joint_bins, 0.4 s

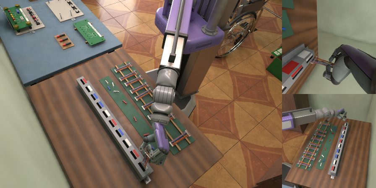R joints -52 84 143 7 -19 -78, 567 635 927, 83 19 -52, -23 97 -1, 0, tips 17 34 104, 18 62 104, 7 35 81, -8 31 73, -18 32 66. Torso joints 607. Base. Camera 707 788 1593, -30 -50 -81, -90 43 7

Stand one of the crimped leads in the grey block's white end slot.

129 124 130 132 142 116 0 128 128 128 128 128 128 128 128 128 128 128 128 128 128 128 128 128 128 128
